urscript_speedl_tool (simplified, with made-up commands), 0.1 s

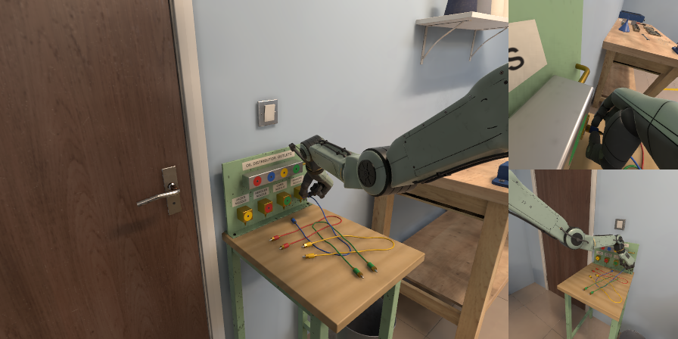R 184 482 1030, -37 91 20, 81 22 54, 1, tips 19 43 128, 24 71 133, 8 54 75, -14 52 67. Base. Camera 546, -1 33 94, 100 4 0

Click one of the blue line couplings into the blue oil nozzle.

speedl(in_tool([-0.013, -0.013, -0.058, 0.00, 0.00, 0.00]), a=5)
rq_move(250)
set_thumb([-0.003, -0.026, 0.001])
set_index([-0.001, 0.012, -0.001])
set_middle([0.000, 0.000, 0.000])
set_ring([0.000, 0.000, 0.000])
set_base([0.000, 0.000, 0.00])
